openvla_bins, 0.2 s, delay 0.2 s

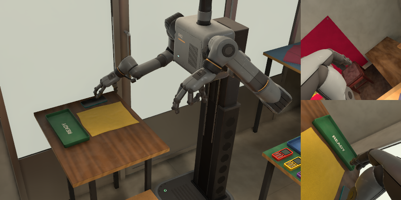R -248 -40 2022, -26 64 72, -86 19 -48, 96, tips 17 -13 122, 29 106 123, 6 107 125, -13 40 67. L 138 13 1238, -1 85 53, 88 -24 40, 96, tips 17 13 122, 29 -106 123, 6 -107 125, -13 -40 67. Base. Camera 1187, 1 -85 -53

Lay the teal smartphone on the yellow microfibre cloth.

136 126 144 109 163 144 255 128 128 128 128 128 128 128 128 128 128 128 128 128 128 128 128 128 128 255 128 128 128 128 128 128 128 128 128 128 128 128 128 128 128
